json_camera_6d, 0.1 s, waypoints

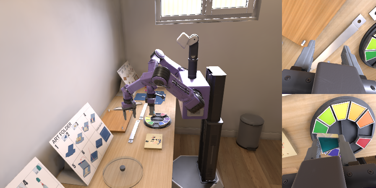R 83 130 1439, 6 91 41, 18 -42 89, 42. L -81 168 1415, 6 91 41, 94 -19 28, 60. Base. Camera 816, -6 -91 -41
{"right": {"position": [0.083, 0.130, 1.439], "rotation": [-0.983, -0.023, 0.184, 0.176, -0.418, 0.891], "gripper": 0.042}, "left": {"position": [-0.081, 0.168, 1.415], "rotation": [-0.331, -0.373, 0.867, 0.942, -0.186, 0.280], "gripper": 0.060}, "base": [0.000, 0.000, 0.000]}

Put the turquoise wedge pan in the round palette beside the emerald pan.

{"right": {"position": [0.110, 0.189, 1.422], "rotation": [-0.981, -0.021, 0.193, 0.185, -0.407, 0.895], "gripper": 0.032}, "left": {"position": [-0.081, 0.167, 1.414], "rotation": [-0.331, -0.364, 0.871, 0.942, -0.182, 0.282], "gripper": 0.060}, "base": [0.000, 0.000, 0.001]}
